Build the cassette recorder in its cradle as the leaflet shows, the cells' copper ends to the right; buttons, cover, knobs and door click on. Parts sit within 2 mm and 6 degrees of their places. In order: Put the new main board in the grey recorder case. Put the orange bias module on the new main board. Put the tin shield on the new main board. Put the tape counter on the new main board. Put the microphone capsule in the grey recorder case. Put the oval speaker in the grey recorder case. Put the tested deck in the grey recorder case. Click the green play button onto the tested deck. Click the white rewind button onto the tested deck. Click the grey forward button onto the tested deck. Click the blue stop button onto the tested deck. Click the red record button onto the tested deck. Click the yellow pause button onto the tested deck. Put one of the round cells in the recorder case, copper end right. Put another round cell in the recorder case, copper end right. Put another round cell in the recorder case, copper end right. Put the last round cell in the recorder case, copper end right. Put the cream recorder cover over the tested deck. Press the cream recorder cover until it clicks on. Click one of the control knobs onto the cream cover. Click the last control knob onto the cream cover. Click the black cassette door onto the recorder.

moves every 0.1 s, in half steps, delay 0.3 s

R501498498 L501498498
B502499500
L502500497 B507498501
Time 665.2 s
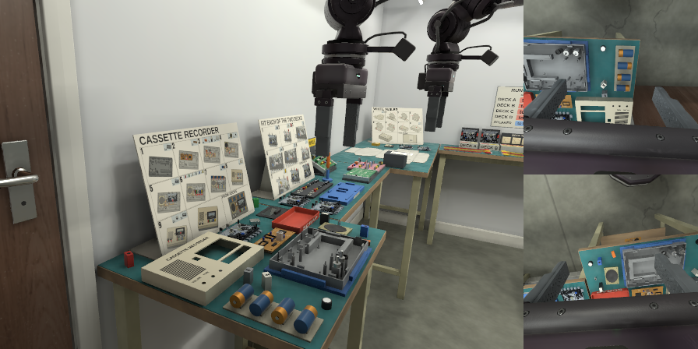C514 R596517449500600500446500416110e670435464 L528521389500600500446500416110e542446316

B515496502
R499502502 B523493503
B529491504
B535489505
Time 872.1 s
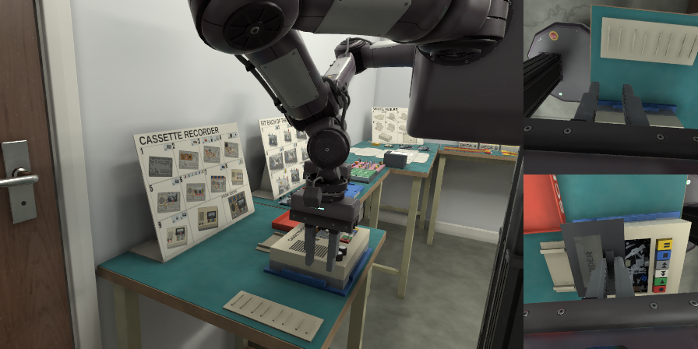C514 R541574457500600501588501452009e561473519 L525574390500600500413500549029e492475331

R506522492498502499500
R503518499 L502498501
hold
R503502502
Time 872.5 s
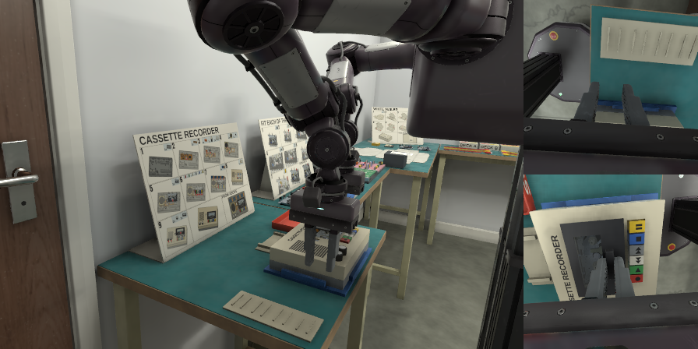C514 R545578449500600500588500452009e557477514 L525574390500600500413500549029e492475331

hold
hold
hold
hold
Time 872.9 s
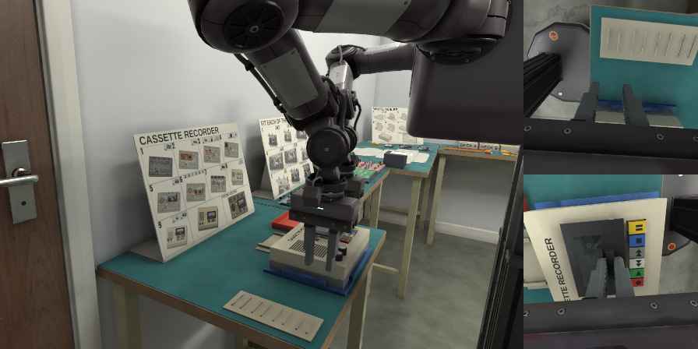C514 R545579450500600500587500452009e557478514 L525574390500600500413500549029e492475331

hold
R502500501 L503498502
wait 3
R504502501
R504504501499498502500
R503506499
R502508501
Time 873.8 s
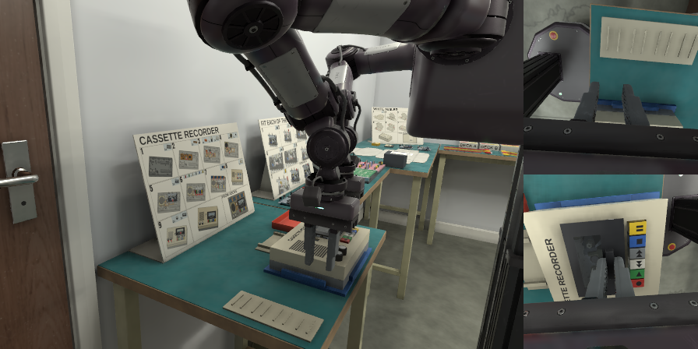C514 R545579450500600500587500452009e557478515 L525574390500600500413500549029e492475332

R502508501
R503508499
R503510499
R503512499
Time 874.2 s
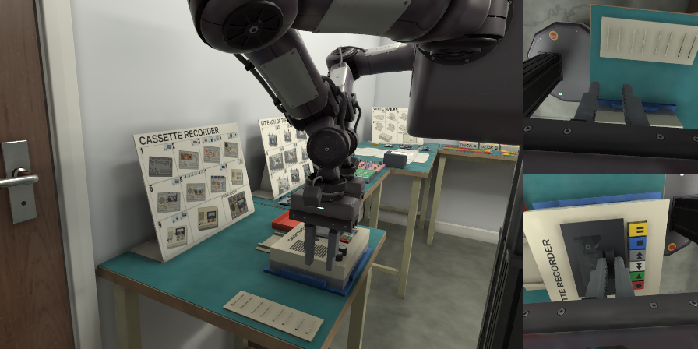C514 R545581450500600499588500452009e558479515 L525574390500600500413500549029e492475332

hold
hold
R503506499
R504500501
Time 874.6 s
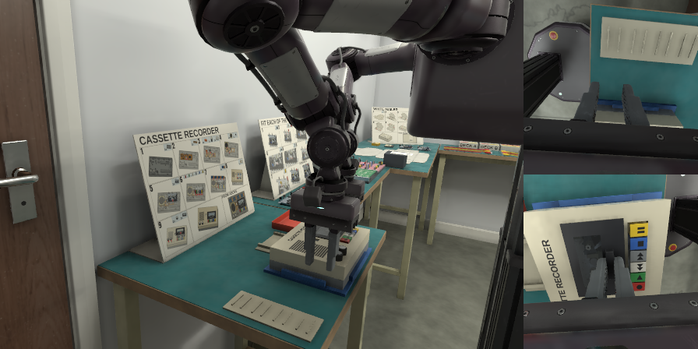C514 R545581450500600500588500452009e557479514 L525574390500600500413500549029e492475332

hold
hold
hold
R503500499500500500514
R503500499500500500510
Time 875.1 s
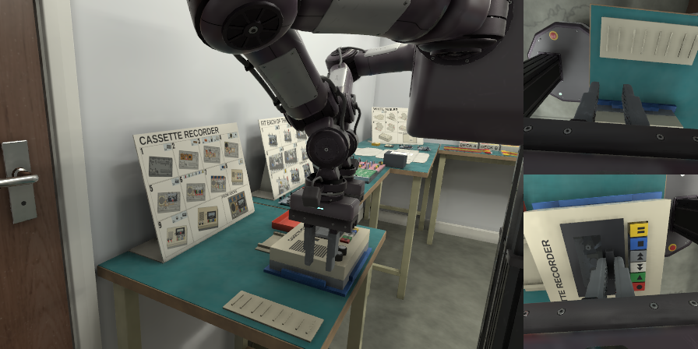C514 R545581450500600500588500452009e557479514 L525574390500600500413500549029e492475332

hold
hold
hold
R502498501
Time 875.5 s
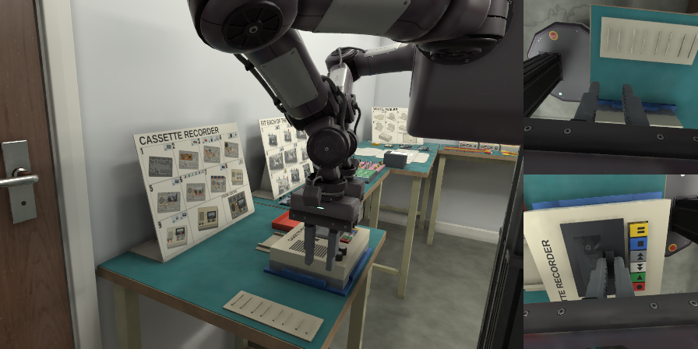C514 R545581450500600500588500452019e557479514 L525574390500600500413500549029e492475332

R503490502
R502476501
R499456509
R494438520
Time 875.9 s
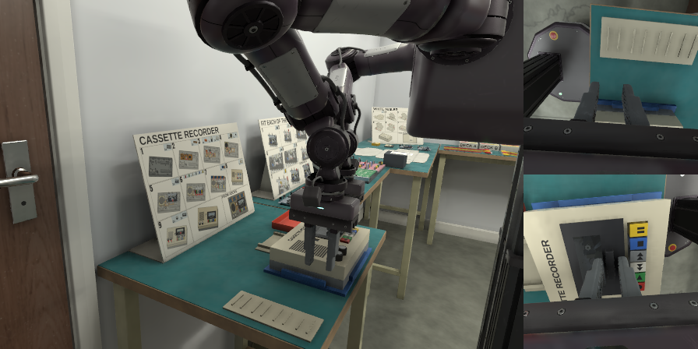C514 R545581450500600500588500452019e557479515 L525574390500600500413500549029e492475332

R489422534e527442528
R485412546e536418529
R484412547e542410527
R486418541e542424520
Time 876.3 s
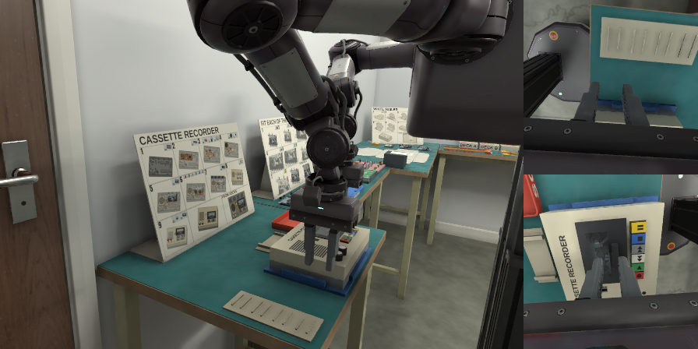C514 R543565455500600500588500452019e561470519 L525574390500600500413500549029e492475332

R487438533e534442511
R491466523e521460505
R496488512e510478500
R501496506
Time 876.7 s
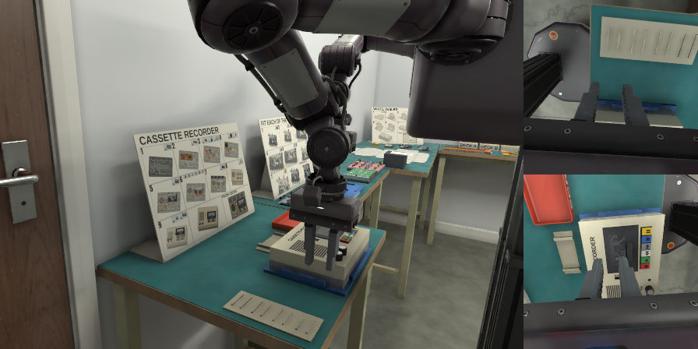C514 R540551463500600500588500452019e570453523 L525574391500600500413500549029e492475332

hold
hold
R503500499
hold
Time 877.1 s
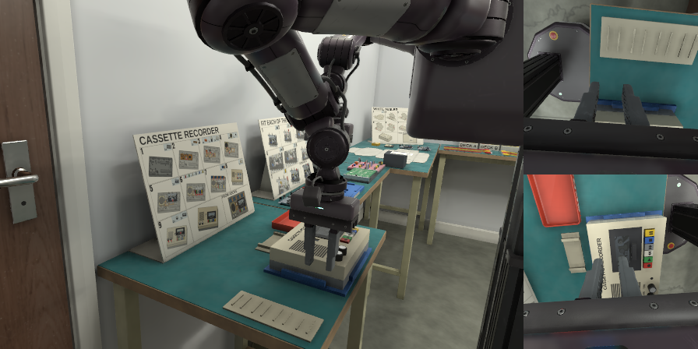C514 R539549465500600500588500452019e571450524 L525574391500600500413500549029e492475332

hold
hold
hold
hold
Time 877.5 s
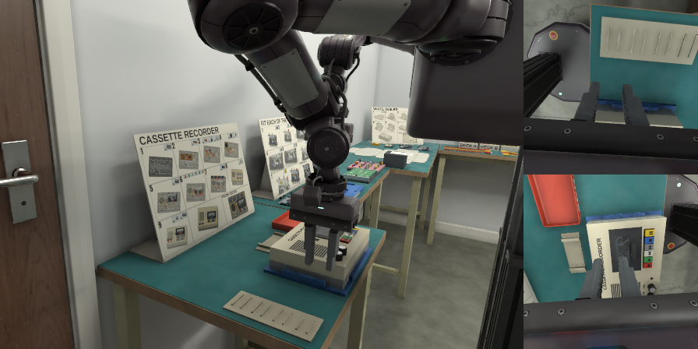C514 R539549464500600500588500452019e571450523 L525574391500600500413500549029e492475332

hold
hold
hold
hold
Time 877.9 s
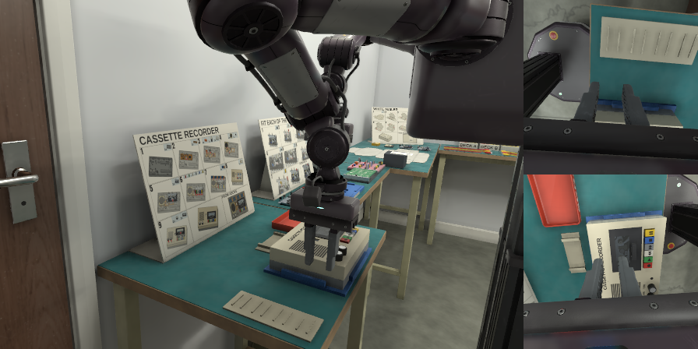C514 R539549465500600500588500452019e571450523 L525574390500600500413500549029e492475332

done
